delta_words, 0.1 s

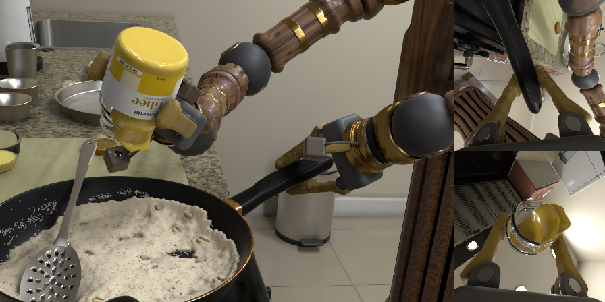R -80 174 600, -23 -47 -85, 82 38 -43, 73. L 112 328 781, -59 57 57, -43 -82 38, 18. Camera 415, 2 36 93, 100 -7 0

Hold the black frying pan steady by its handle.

R right 0 tipaway 1 cw 2 tipleft 4 close 10 L down 1 tipnear 1 close 18
